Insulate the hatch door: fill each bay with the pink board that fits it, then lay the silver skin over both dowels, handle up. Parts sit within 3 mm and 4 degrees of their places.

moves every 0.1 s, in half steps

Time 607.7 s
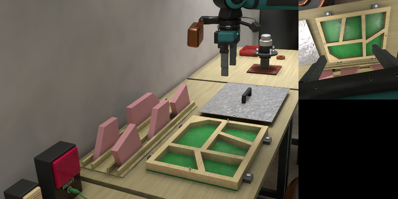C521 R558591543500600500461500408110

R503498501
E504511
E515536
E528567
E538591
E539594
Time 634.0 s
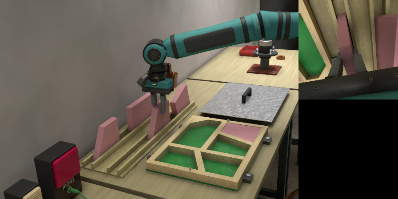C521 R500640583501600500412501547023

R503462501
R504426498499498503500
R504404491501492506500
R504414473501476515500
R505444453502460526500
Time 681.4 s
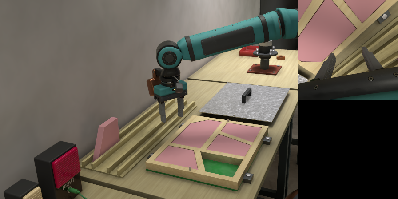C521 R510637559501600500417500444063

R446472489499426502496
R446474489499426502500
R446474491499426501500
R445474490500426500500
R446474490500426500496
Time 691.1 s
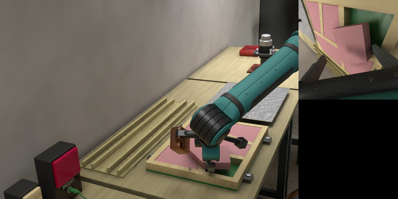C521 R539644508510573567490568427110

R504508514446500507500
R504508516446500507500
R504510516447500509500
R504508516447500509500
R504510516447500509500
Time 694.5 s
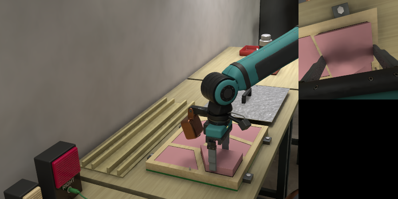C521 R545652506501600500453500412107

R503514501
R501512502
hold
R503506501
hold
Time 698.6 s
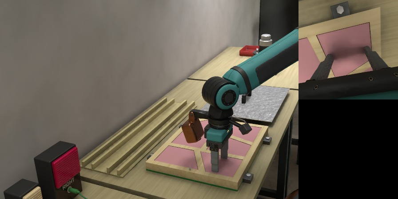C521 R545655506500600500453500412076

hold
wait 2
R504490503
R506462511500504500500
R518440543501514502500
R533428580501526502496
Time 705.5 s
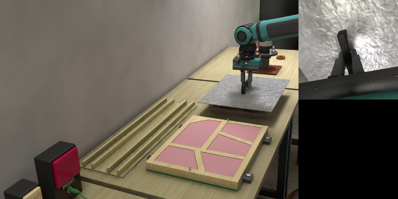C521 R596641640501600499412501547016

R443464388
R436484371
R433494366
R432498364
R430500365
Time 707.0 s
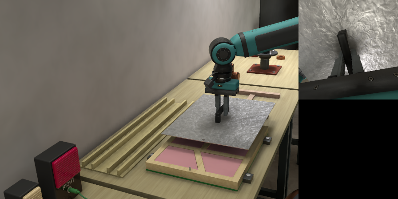C521 R556640565501600500412501547016

R433502366
R435506374
R442514388
R458522418
R475528450
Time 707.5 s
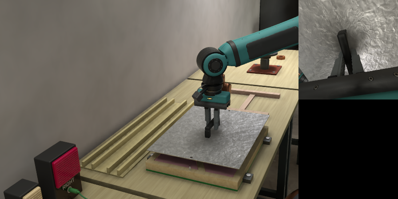C521 R545643543501600500412501547016

R491522478
R498512492
hold
hold
hold
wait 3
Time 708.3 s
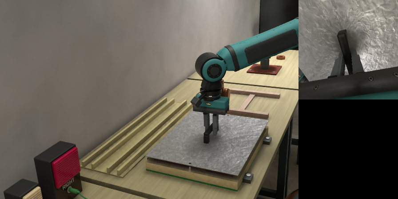C521 R544646541501600499412501547016

R504496503
hold
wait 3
R501502502501500502500
R501508502
R501514502
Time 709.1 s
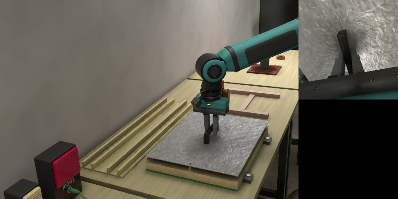C521 R544647542500600500412500547016

R501514502
R501514502
R501512502
R503512501
R503510501
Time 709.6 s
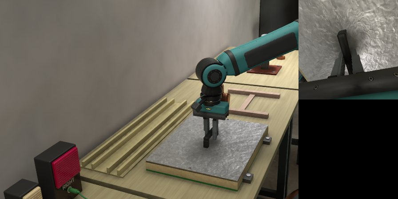C521 R543650542500600500412500547016

R503506501
R503502501
hold
hold
R503494501
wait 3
R503498501500500500524
hold
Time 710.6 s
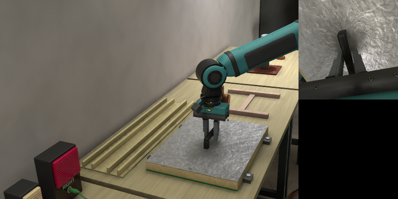C521 R544651542500600500412500547033

hold
hold
R501494502500500500503
R501484502
R501464502500500500508
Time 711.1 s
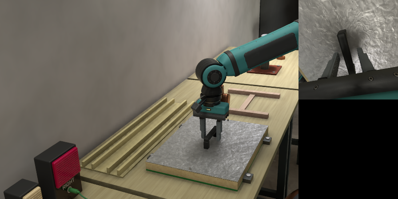C521 R544650542500600500412500547051

R503434501
R503404501500500500510
R502378499
R502368499500500500507
R503372501
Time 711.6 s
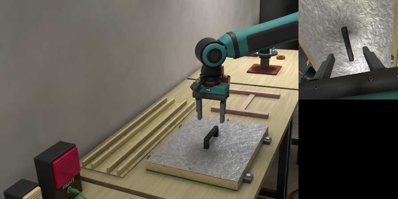C521 R543631542500600500412500547068

R503388501
R503414501
R503442501
R503468501
R503484501498500501503
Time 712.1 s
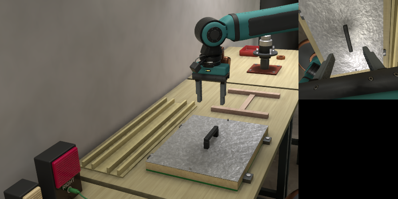C521 R544617542500600500412500547068

hold
hold
hold
hold
hold
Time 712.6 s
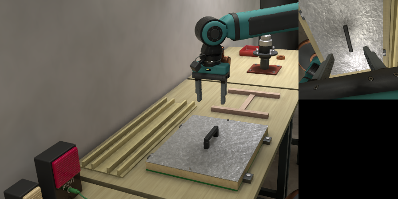C521 R544617542500600499412500547071

hold
hold
hold
hold
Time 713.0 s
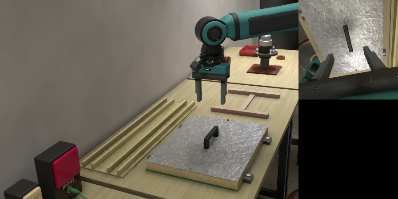C521 R544617542500600499412500547071

hold
hold
hold
hold
hold
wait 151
done
